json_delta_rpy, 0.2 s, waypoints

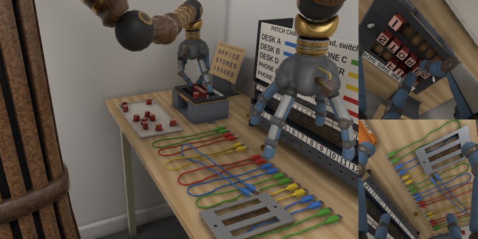R 359 -498 216, 0 0 -100, 0 100 0, 195, tips 0 -110 179, 109 0 179, 0 109 179, -109 0 179. L 666 115 120, 4 -3 -100, -94 34 -5, 15, tips 0 17 179, 136 0 166, 0 -17 179, -137 0 165. Camera -273 -792 550, 62 66 -42, 73 -69 0

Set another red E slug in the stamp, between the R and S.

{"right": {"rotation": {"roll": -0.1, "pitch": -0.1, "yaw": 0.0}, "thumb": {"thumb_x": 0.0, "thumb_y": 0.1, "thumb_z": 0.0}, "middle": {"middle_x": 0.0, "middle_y": -0.1, "middle_z": 0.0}}, "left": {"position": {"x": 0.3, "y": -0.2, "z": -3.7}, "rotation": {"roll": 0.0, "pitch": -0.1, "yaw": 0.0}, "grip": 0.00, "thumb": {"thumb_x": 0.0, "thumb_y": -1.8, "thumb_z": -0.7}, "index": {"index_x": 4.6, "index_y": 0.0, "index_z": -4.0}, "middle": {"middle_x": 0.1, "middle_y": 3.1, "middle_z": -2.1}, "ring": {"ring_x": -0.1, "ring_y": 0.0, "ring_z": -0.1}}}
